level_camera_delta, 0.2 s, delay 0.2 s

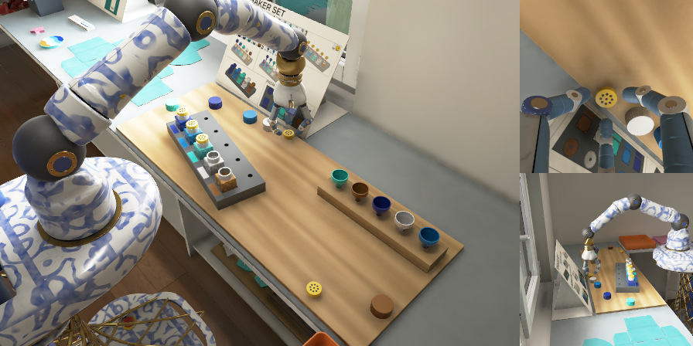R 64 748 964, 0 100 1, -87 0 49, 46, tips 0 -31 147, 27 15 146, -27 15 146. Base. Camera 798, -2 69 72, 100 2 0

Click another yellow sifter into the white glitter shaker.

R500518499500500499500t500500500i500501500m500500500 B500500500
